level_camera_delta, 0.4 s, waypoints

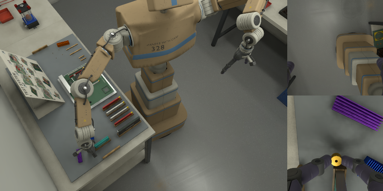R -302 1347 350, 0 100 0, -62 0 79, 11, tips 0 -12 145, 0 16 146. L 476 1028 715, 0 100 0, -91 0 -42, 126, tips 0 75 146, 0 -74 147. Base. Camera 1388, 0 88 47, 100 0 0

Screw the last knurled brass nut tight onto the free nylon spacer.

R486435518501458500489t500511495i500483493 L500500501500500500500 B500500500
